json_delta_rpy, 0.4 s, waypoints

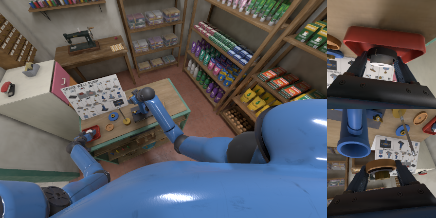R 594 72 305, 56 43 -71, -61 79 0, 67. L 536 488 51, 70 4 -71, -6 100 0, 66. Base. Camera 98 -16 901, 51 -13 -85, -24 -97 0

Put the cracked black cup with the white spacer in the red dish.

{"right": {"position": {"x": -0.5, "y": -0.3, "z": 0.9}, "rotation": {"roll": 0.1, "pitch": -0.1, "yaw": 0.0}, "grip": 0.56}, "left": {"position": {"x": 0.4, "y": 0.6, "z": -16.9}, "rotation": {"roll": 0.0, "pitch": 0.0, "yaw": 0.2}, "grip": 0.86}, "base": {"forward": 0.1, "left": 0.2, "turn_left": 0.0}}
